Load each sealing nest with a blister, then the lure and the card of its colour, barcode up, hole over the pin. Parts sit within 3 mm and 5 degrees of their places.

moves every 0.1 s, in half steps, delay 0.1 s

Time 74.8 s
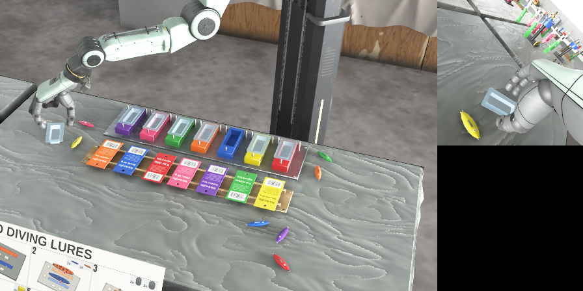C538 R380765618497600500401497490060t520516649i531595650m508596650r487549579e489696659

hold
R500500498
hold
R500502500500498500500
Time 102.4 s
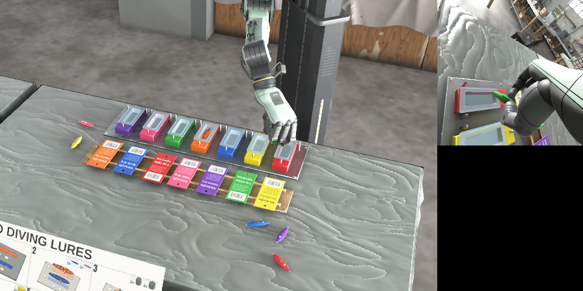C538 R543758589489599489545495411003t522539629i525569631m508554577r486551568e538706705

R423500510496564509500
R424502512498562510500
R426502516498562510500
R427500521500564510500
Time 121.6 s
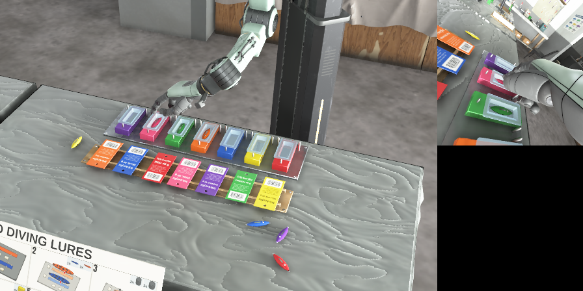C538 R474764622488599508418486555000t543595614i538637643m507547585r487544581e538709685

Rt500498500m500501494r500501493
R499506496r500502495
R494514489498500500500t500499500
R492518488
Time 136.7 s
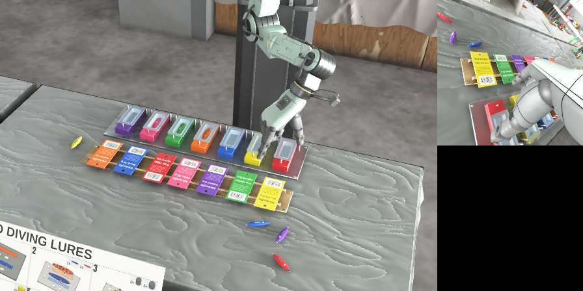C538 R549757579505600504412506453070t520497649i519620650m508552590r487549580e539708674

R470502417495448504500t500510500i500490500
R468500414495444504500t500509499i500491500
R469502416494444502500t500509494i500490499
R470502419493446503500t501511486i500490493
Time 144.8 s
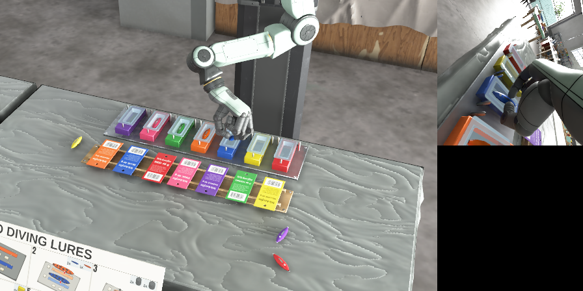C538 R515769605490592462593495464003t523539629i525568631m508553577r486551568e567706671

Rt500501500i500500501
Rt500499500i500501500
hold
Rt500498500i500502500
R500502500i500503500
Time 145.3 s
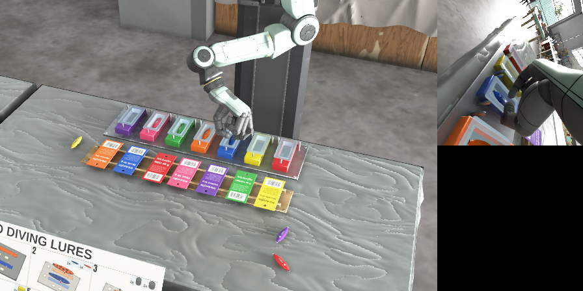C538 R515770605490592462593495464003t522538629i525569630m508553577r486551568e567706671

R500496500t500493502i499507501m500500501r500500501
R499492498t500491501i498511501m500499506r500498505
R495488489t500495500i498507500m500500507r500499506
R491486480t500501499m500500507r500499507
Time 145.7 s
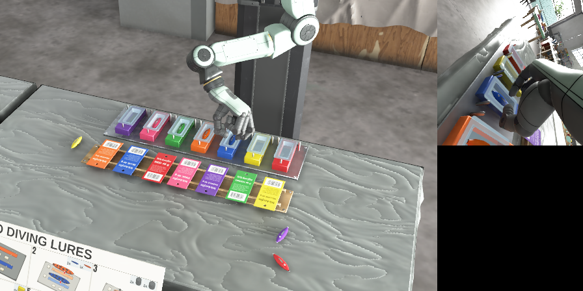C538 R515768605490592462593495464015t522531630i524578631m508553580r486550572e567707671

R493490483t500504499i500499499m500500507r500499506
hold
Ri500499500r500499502
Rm500500501r500500501
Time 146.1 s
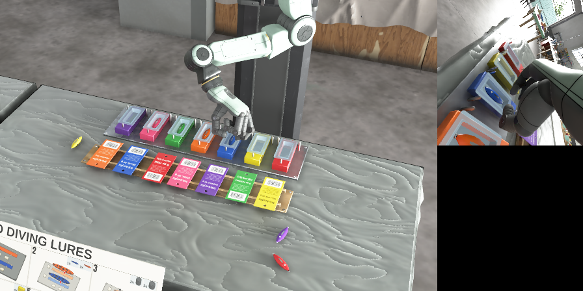C538 R514767602490592462593496464012t522534629i523578630m508553588r486549579e565707671

R503498501t500497500i500503500
R500486500t500497500
R499472498m500500501
R498464486502500499500
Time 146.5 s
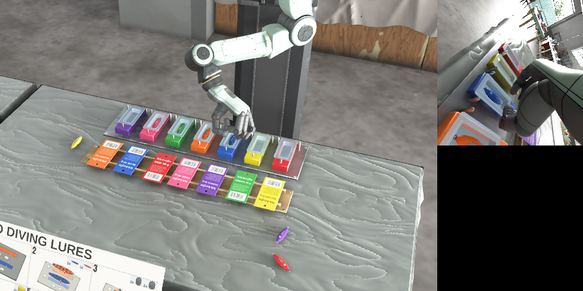C538 R514765602490592462593495464015t522532629i523580630m508553589r486549579e565707671

R497462467504502498500
R495476437507504497500
R498492412510506493500
R501498393512506493500
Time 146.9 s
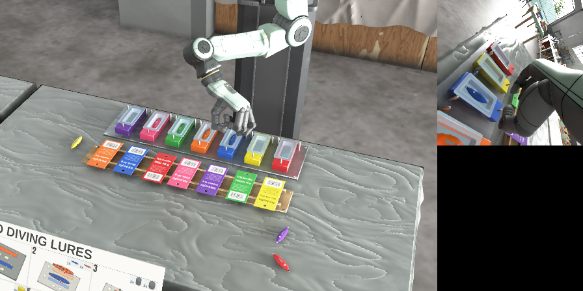C538 R514758592490594467592496462016t522532629i523581630m508552590r486549579e556709669

R506498385512506493500
R515498381512508493500
R524500377512508493500
R533500378510506493500
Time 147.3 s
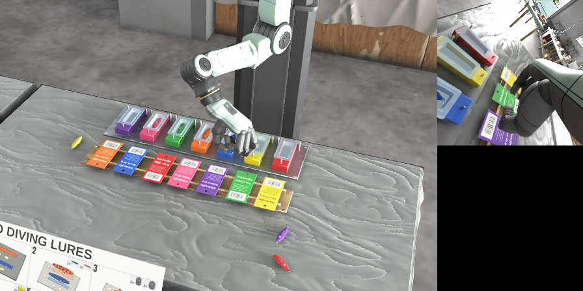C538 R516758567494597478590496456016t522532629i523581630m508552590r486549579e540709654

R539498377510506492500
R547498380510508492500
R552500382510508492500
R557510389510506492500
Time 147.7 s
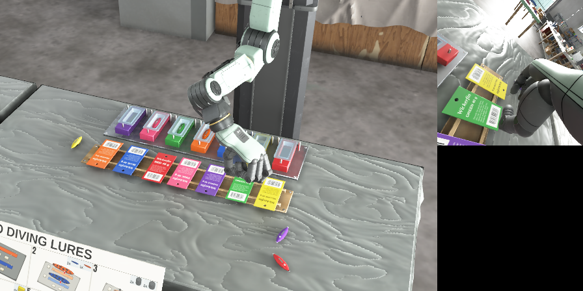C538 R526758541498599488587496451016t522532629i523581630m508552590r486549579e533706634

R562522396508506492500
R558534411507506495500
R548544430505506496500
R541546444502504495500
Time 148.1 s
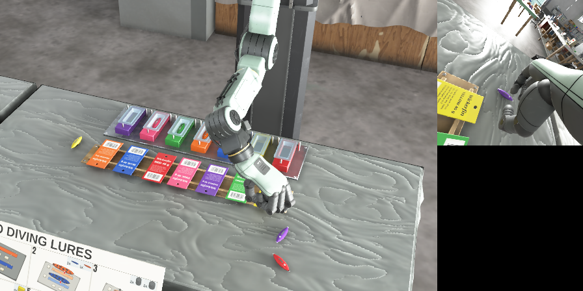C538 R537763522502600495585496448016t522532629i523581630m508552590r486549579e532700619

R531540461501502497500
R520528474501502497500
R509516490
hold
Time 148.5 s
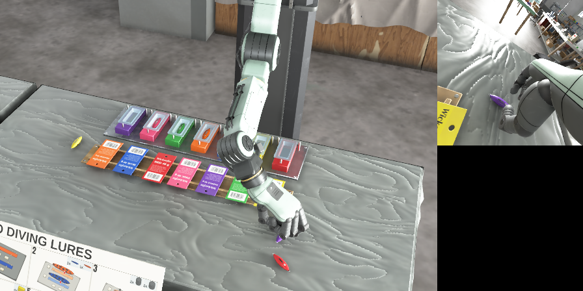C538 R545771513504600498584495446016t522532629i523581630m508552590r486549579e532694607

hold
hold
R500508500
R500516500
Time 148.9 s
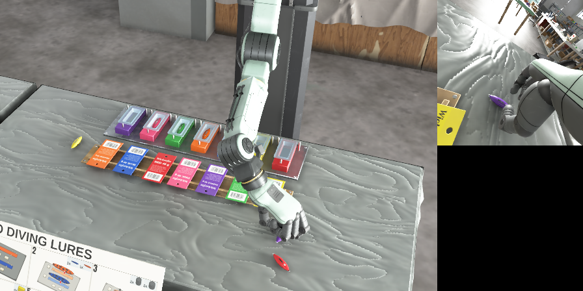C538 R545772512505600497584495446016t522532629i523581630m508552590r486549579e532694607

R500518500498498501500
R500520500
R500518500
R500514500
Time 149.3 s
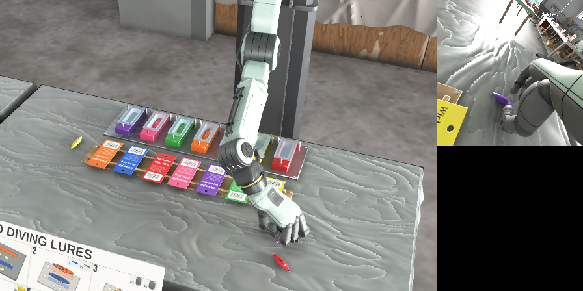C538 R545776512504600497584495447016t522532629i523581630m508552590r486549579e532693606

R500508500
hold
hold
R500498500500502500500t500502500i500498500
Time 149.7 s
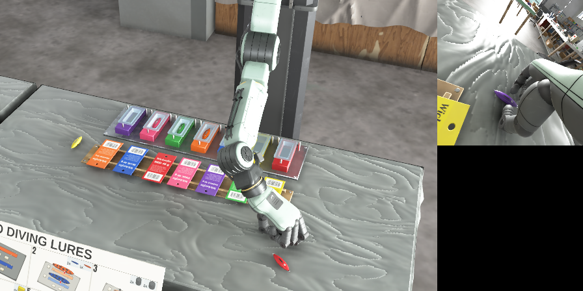C538 R545778512504600497584495447016t522532629i523581630m508552590r486549579e532693605

R499500498500504500500t500505500i500495500
R499500498
Ri501495500
Ri501495500
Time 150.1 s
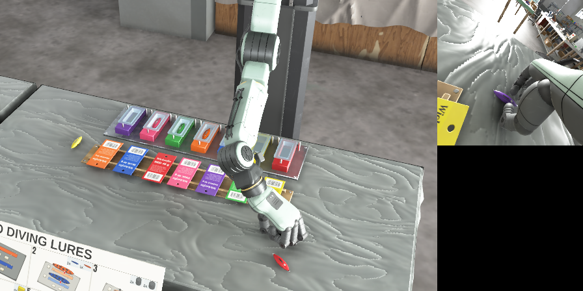C538 R545778512504600497583494445009t522536629i523577630m508552590r486549579e532693605

Rt500501500i501495500
Rt500502500i500495500
Rt500503500i500495500
Rt500503500i500495500
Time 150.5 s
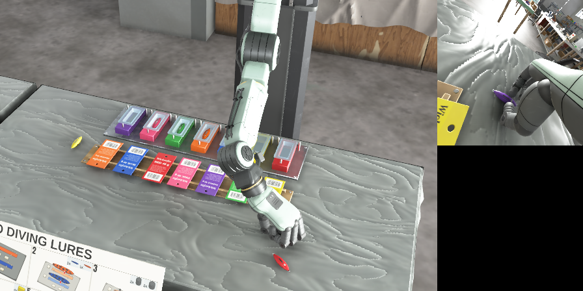C538 R545778512504600497583494445004t522538629i524570631m508552590r486549579e532693605

Rt500500499i500499499
Rt500502498i500498498m500500497r500500498
Rm500499496r500500496
Rt501504499i501496499m500500496
Rm500500496r500500497
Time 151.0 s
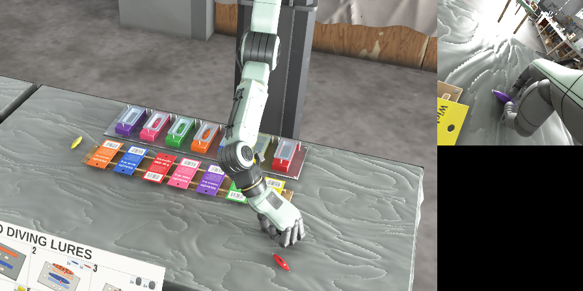C538 R545778512504600497583495445003t522538628i524569630m508552587r486549576e532693605

Rm500500496r500500497
R500496500t500504499m500500496r500501497
R500488500m500500496r500501497
R500478500t500505498i500495498r500501497
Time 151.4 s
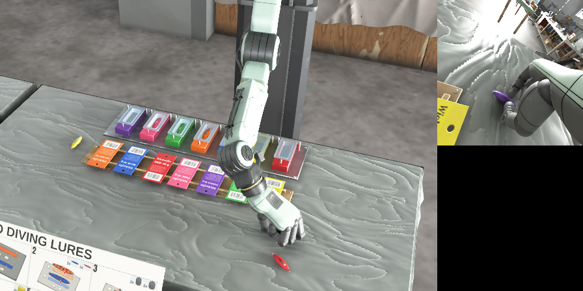C538 R545777512504600497583495445003t522539629i525569631m508552582r486549573e532693605

R497468503500502500500m500501497r500501497
R488458512500508500500
R478450520500516500500
R471450530499522503500
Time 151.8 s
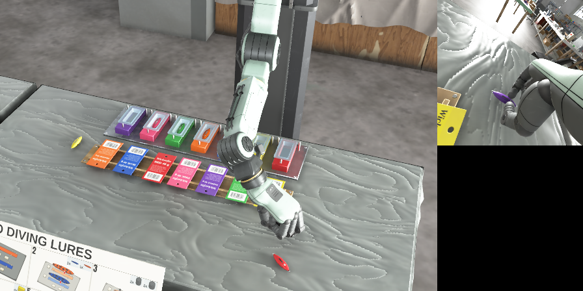C538 R543769513504600496581494442003t522539629i524568631m508553578r486551569e533698613

R460458539497528503500
R455466543497534503500
R447472549497540503500
R430482564498550505500
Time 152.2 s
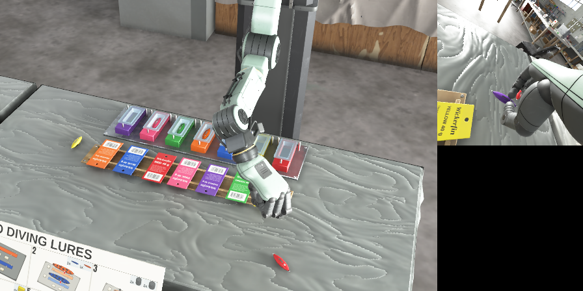C538 R534760522501600493565495425003t522539629i524568631m508553578r486551569e535705630

R415492581497560508500
R411498587497564508500
R409502588498566510500
R411502587500566511500
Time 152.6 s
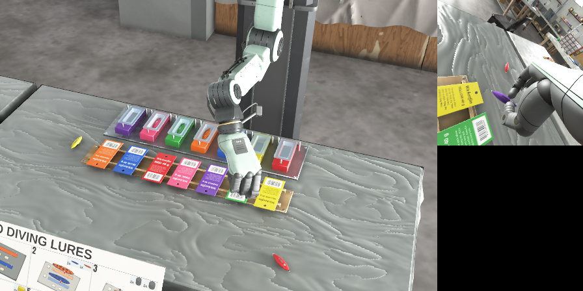C538 R516758539493599492526494404003t522539629i524568631m508553578r486551569e541709653

R411502587500564511500
R412502589502562510500
R414502590505562511500
R415502592505562511500
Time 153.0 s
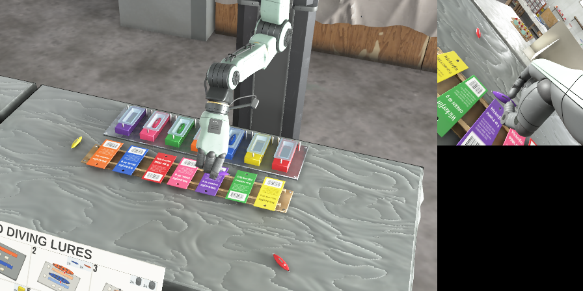C538 R496758559485599498479495402003t522539629i524568631m508553578r486551569e548709667

R416502594505562511500
R416502594507562510500
R419502595508562510500
R419502597508564510500
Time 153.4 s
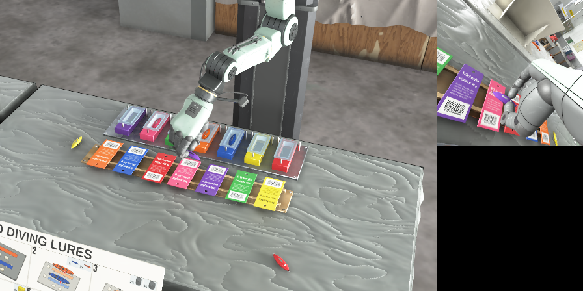C538 R478758580480598510438495422003t522539629i524568631m508553578r486551569e553708672

R420502599509564507500
R422502598511562506500
R423502600511562506500
R423502602510564504500
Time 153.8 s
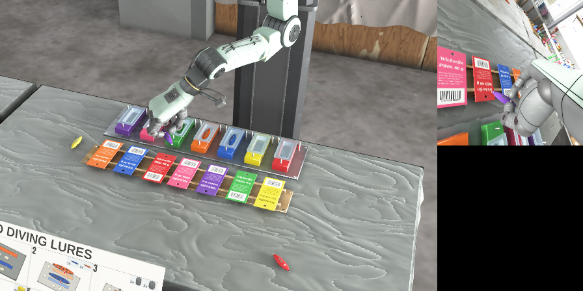C538 R463758599484596522411496454003t522539629i524568631m508553578r486551569e553709670

R424502604512566503500
R426500603512566503500
R430500601512562502500
R440502590511554500500
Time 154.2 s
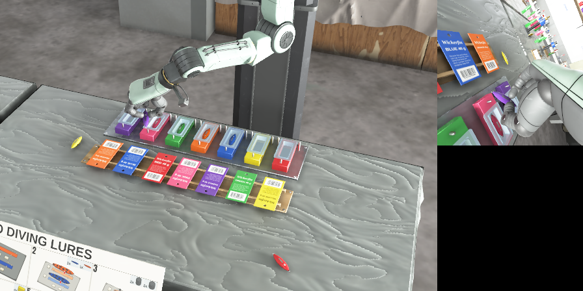C538 R447758622496594533400496501003t522539629i524568631m508553578r486551569e547710662

R454506571510544498500
R469520546508530499500
R482532525504516500500
R493532509503506501500
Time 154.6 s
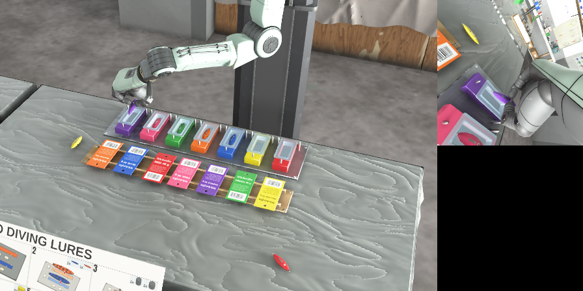C538 R438760638509592537406496533003t522539629i524568631m508553578r486551569e536709655

R499528503
R500522500
R500518500
R500514500
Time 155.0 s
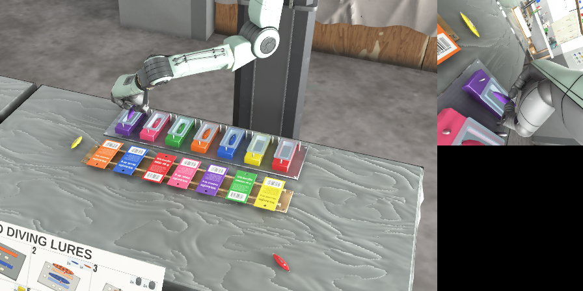C538 R437767640510592538407495536003t522539629i524568631m508553578r486551569e535709654

R499510498
hold
R500502500
hold
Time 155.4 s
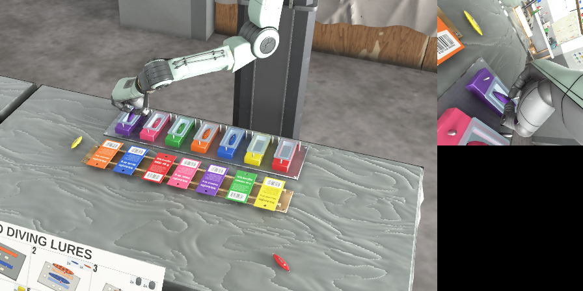C538 R437769640510592538407495535003t522539629i524568631m508553578r486551569e535709654

hold
R503500501
R503502501
R501504502
hold
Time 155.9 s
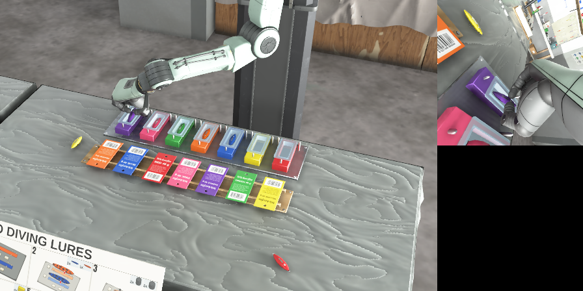C538 R437769640510592538407495535003t522539629i524568631m508553578r486551569e535709654

Rt501505499i501495497m500500499r500501499
hold
hold
Rt501502499i501497499
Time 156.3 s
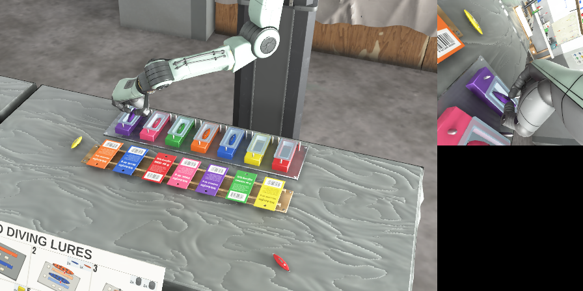C538 R437769640510592538407495535003t522539629i524568631m508553577r486551568e535709654

Rt500500499i500500501m500500501r500499501
Rt500499500i500501500
Rt500499500
Rt500498500i500502500
